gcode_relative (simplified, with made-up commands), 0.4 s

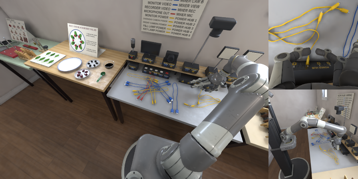R 652 -265 62, -15 22 -96, -3 97 22, 13, tips 0 -19 158, 30 125 157, 0 17 160, -30 125 157. Base. Head 16 52. Camera 12 177 700, 59 17 -79, 28 -96 0

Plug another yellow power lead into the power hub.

G91 G1 X-6.9 Y1.8 Z6.6 A-1.0 B-0.4 C-12.8 S12.2
